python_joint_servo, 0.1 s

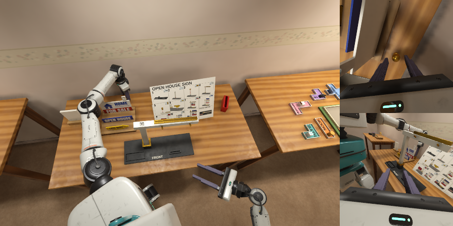R joints 65 37 -72 90 -40 68 100, 392 24 212, -41 86 -31, 90 43 1, 46. L joints 67 76 -71 42 -91 84 146, 369 727 69, 0 0 -100, -2 100 0, 58. Torso joints 285. Base. Camera 189 7 1008, 32 38 -87, 79 -61 2
right.servo_j([1.142, 0.648, -1.260, 1.571, -0.696, 1.185, 1.742])
right.gripper.move(0.046)
left.servo_j([1.163, 1.335, -1.232, 0.735, -1.589, 1.461, 2.549])
left.gripper.move(0.058)
torso.move(0.285)
base.move(0.000, 0.000, 0.000)

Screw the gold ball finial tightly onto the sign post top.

left.servo_j([1.122, 1.315, -1.237, 0.708, -1.565, 1.418, 2.537])
